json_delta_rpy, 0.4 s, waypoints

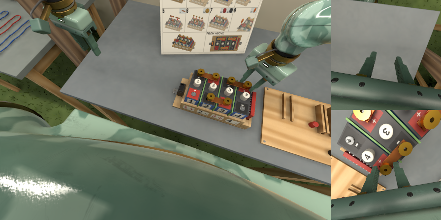R 458 -173 110, 0 1 -100, 62 78 0, 34. L 373 368 174, 0 0 -100, 13 99 0, 42. Base. Head 19 68. Camera 119 19 496, 36 12 -92, 32 -95 0

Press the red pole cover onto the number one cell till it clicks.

{"right": {"position": {"x": -1.0, "y": -9.2, "z": 35.5}, "rotation": {"roll": 0.0, "pitch": 0.0, "yaw": 3.9}}}
